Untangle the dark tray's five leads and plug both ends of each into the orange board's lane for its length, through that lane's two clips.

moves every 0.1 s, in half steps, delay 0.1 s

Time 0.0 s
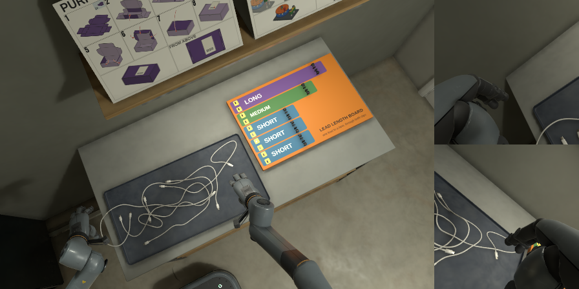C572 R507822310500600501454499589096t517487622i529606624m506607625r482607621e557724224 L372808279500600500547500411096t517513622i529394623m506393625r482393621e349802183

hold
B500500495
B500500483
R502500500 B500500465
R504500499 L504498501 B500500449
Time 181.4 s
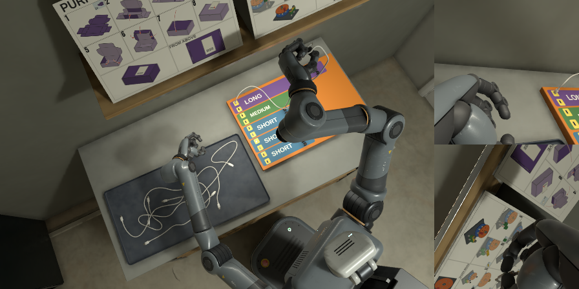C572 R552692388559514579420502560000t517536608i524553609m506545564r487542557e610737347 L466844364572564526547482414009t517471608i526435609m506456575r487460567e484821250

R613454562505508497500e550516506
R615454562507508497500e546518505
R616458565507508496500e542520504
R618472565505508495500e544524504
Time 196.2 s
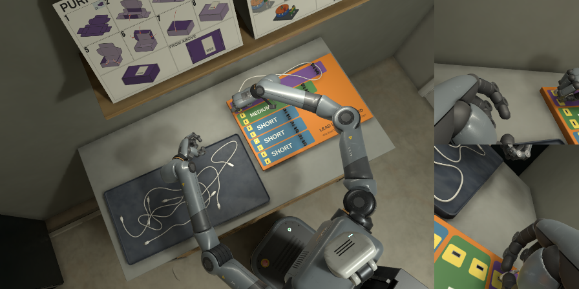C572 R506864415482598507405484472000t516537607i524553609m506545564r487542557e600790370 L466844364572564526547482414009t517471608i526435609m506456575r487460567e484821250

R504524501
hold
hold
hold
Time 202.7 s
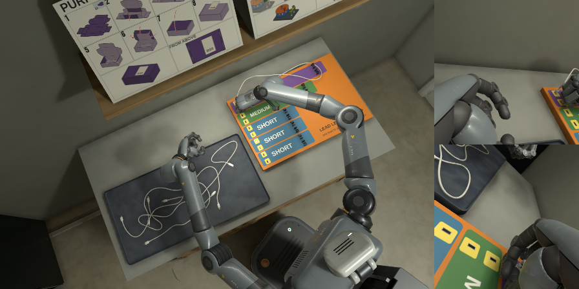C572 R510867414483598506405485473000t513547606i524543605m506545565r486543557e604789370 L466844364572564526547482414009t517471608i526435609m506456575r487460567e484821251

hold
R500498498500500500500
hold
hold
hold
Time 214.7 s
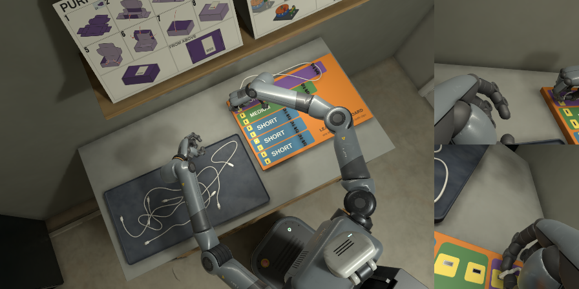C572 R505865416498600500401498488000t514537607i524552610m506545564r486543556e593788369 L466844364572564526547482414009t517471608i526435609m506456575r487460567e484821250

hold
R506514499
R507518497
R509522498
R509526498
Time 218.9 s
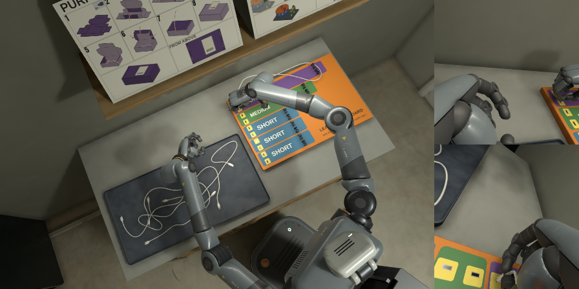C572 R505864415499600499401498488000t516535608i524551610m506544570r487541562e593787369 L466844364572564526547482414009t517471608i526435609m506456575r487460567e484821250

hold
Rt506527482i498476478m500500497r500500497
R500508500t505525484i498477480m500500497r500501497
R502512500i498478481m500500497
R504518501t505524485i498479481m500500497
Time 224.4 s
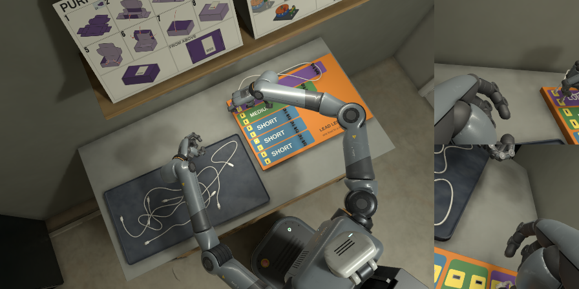C572 R508852411498600500401498488026t518517608i527575609m506544575r487541566e602779369 L466844364572564526547482414009t517471608i526435609m506456575r487460567e484821250

R535434506500510500500t500512500i499488500
R562456525498518500500t500506500i500498499
R585484539498526500500t500502499i500497498m500500499r500500499
R594498545500530500500t500494500i500497500m500500501r500499501
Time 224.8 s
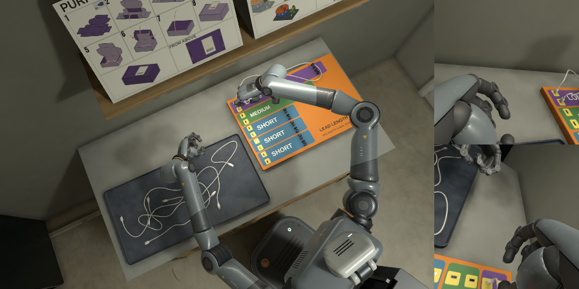C572 R516839412498600500400498496011t518527608i526565609m506544575r487541566e612772367 L466844364572564526547482414009t517471608i526435609m506456575r487460567e484821250

R594500545500532500500t500499500e568488483
R593500543500532500500t500502500m500500501
R593498543500530498500
R594500545500530498500t500505500
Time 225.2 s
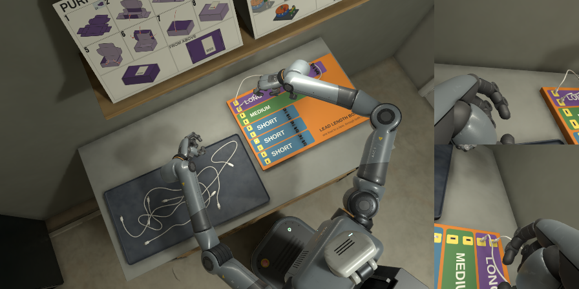C572 R537839422498600500402498520012t518525608i525563609m506544575r487540567e627770363 L466844364572564526547482414009t517471608i526435609m506456575r487460567e484821251

R592502544500530500500t500504499i499495498m500500498r500501499
R592502544500530500500t500501500i500500499m500500499r500501500
R594500545500530500500t500501499i500498499
R592498544500530500500t499500501i500503501m500500501
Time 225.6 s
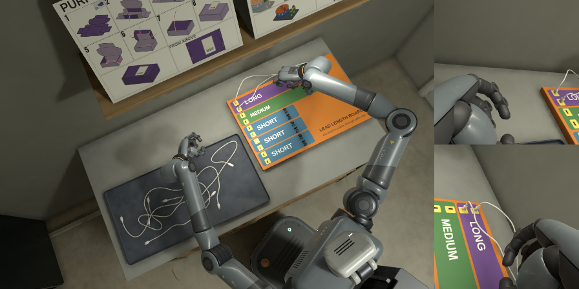C572 R558839432498600500409498542006t518530607i525560608m506544574r487540566e638771358 L466844364572564526547482414009t517471608i526435609m506456575r487460567e484821250

R594498545500530498500
R594500545500530498500t500500501
R592500544500530500500
R592500544500532500500
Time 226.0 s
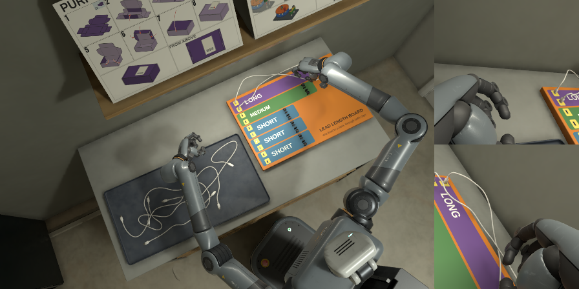C572 R579839441499600500421499561007t517530608i525563609m506544575r487541567e645771354 L466844364572564526547482414009t517471608i526435609m506456575r487460567e484821250

R593500543500530500500
R591500542500530500500
R589500542500528498500
R572500536500522498500
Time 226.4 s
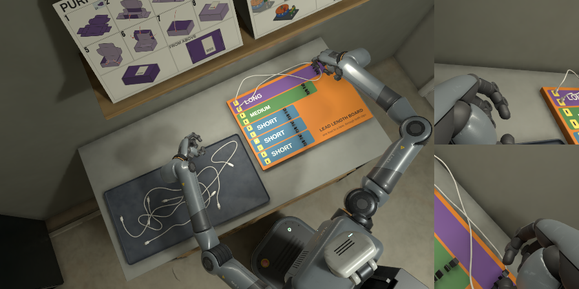C572 R600839451498600500438498578007t517530608i525563609m506544575r487541567e649771352 L466844364572564526547482414009t517471608i526435609m506456575r487460567e484821250

R552500525500518500500
R526500512
R509498504
hold
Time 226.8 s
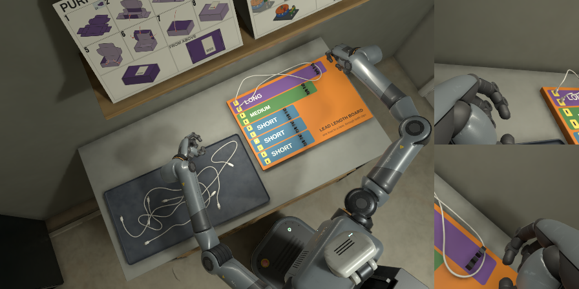C572 R612839456498600500448499585007t517530608i525563609m506544575r487541567e648772352 L466844364572564526547482414009t517471608i526435609m506456575r487460567e484821250

hold
R483500510500514500500
R468504523500528500500
R453518532500538498500
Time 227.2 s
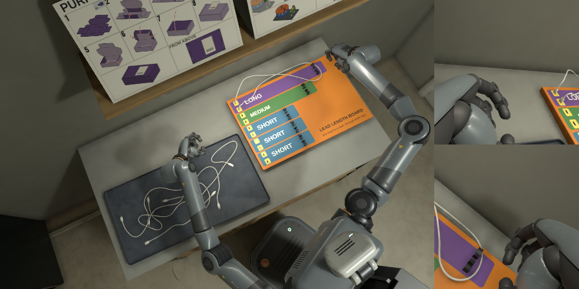C572 R610839458498600501454499589007t517530608i525563609m506544575r487541567e648772353 L466844364572565526547482414009t517471608i526435609m506456575r487460567e484821250

R448534537500544498500
R445546540500548500500
R447554541500550500500t500501500i500499500
R452554536502540500500
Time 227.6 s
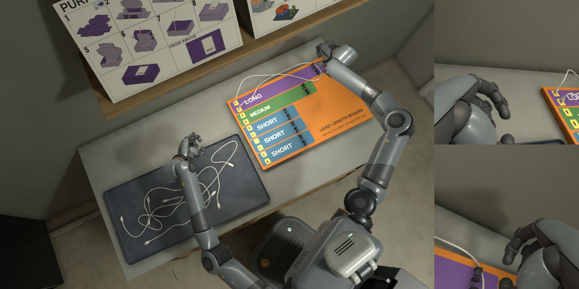C572 R599847466498600500486500599007t517530608i525563609m506544575r487541567e638775360 L466844364572564526547482414009t517471608i526435609m506456575r487460567e484821250

R464550531502524500500
R476540523500512498500
R486530517
R492518508
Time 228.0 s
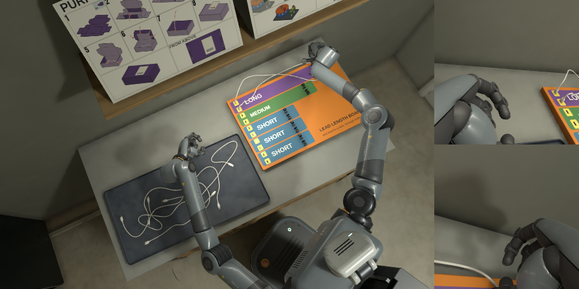C572 R592856472499600500502500600006t517531608i525562609m506544575r487541567e624782367 L466844364572564526547482414009t517471608i526435609m506456575r487460567e484821250

R497506503
hold
hold
R495514503t500499499i500501500
R490530506
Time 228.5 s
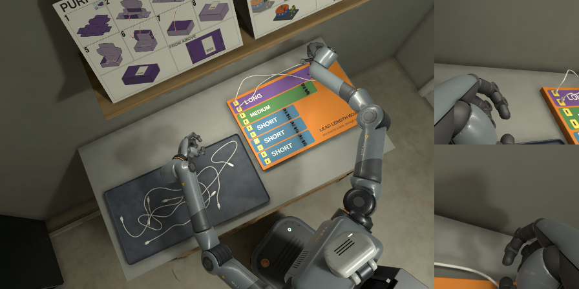C572 R591859473499600500503500600006t517531608i525562609m506544575r487541567e622784367 L466844364572564526547482414009t517471608i526435609m506456575r487460567e484821250

R488536505t500499500e476518505
R491532504e476514505
R493526503
R500520500
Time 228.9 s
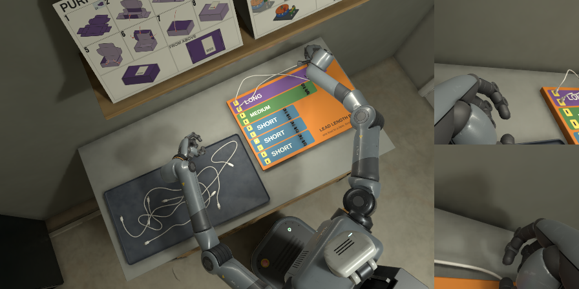C572 R589866475499600500503500600007t517530608i525563609m506544575r487541567e617787369 L466844364572564526547482414009t517471608i526435609m506456575r487460567e484821250

R500512500
hold
R500508500500500500500
hold
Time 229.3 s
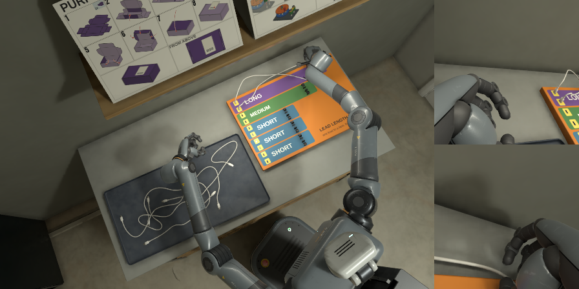C572 R589868475499600500503500600007t518530607i525563609m506544575r487541567e616789369 L466844364572564526547483414009t517471608i526435609m506456575r487460567e484821250

hold
R500508502
R500510502t499500502
R500510502
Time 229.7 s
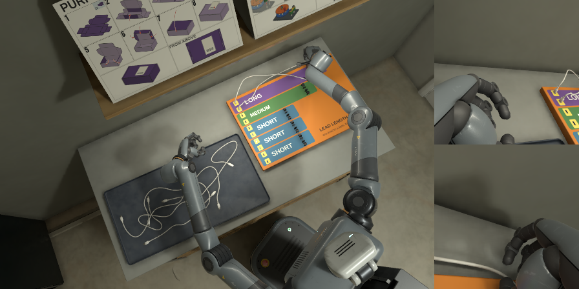C572 R589868475499600501503499600007t517530607i525563609m506544575r487541567e616789369 L466844364572564526547482414009t517471608i526435609m506456575r487460567e484821250

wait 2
Rt500501501i500497500
R501508502t500504501i499495500
hold
R501506502i499495500
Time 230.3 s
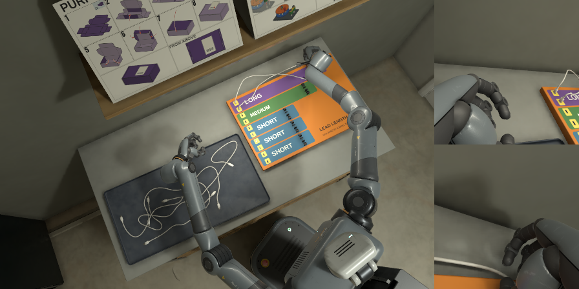C572 R588868475499600501503500600005t517531607i525560609m506544575r487541567e615789369 L466844364572564526547483414009t517471608i526435609m506456575r487460567e484821250

Ri499495500
R501506502t500503500i499495500
Rt500503500i499495500
R502504500t500504500
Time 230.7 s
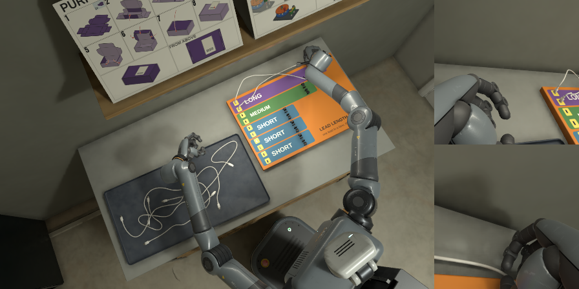C572 R588867475499600501503500600000t517533607i525554609m506544575r487541567e616789369 L466844364572564526547482414009t517471608i526435609m506456575r487460567e484821250

hold
Rt500504501i500495499
Rt500504501
Rt500504500
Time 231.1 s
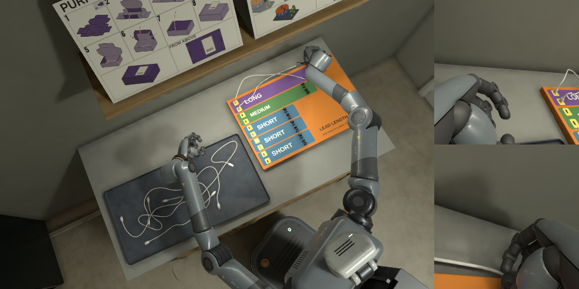C572 R588867475499600501503499600000t517536608i524550609m506544575r487541567e616789369 L466844364572564526547482414009t517471608i526435609m506456575r487460567e484821250

Rt500501499i500498498
Rt501504498i500495496m500500498r500500498
Rt501507497i500493495m500500497r500500497
R500498500t501508497i499492495
R501488502m500500497r500500497
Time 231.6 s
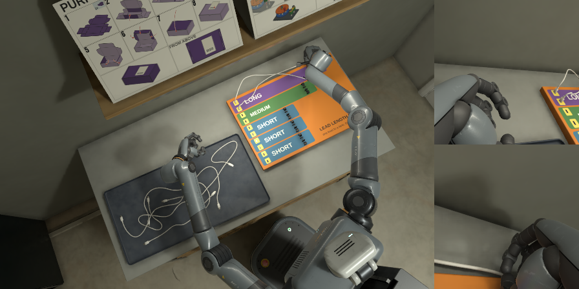C572 R588867475499600501503499600000t517536607i524550609m506544573r487541565e616789369 L466844364572564526547482414009t517471608i526435609m506456575r487460567e484821250

R501478502m500500497r500500497
R502472500m500500497
R502474499m500500497r500500497
R502484499498500500500m500500497
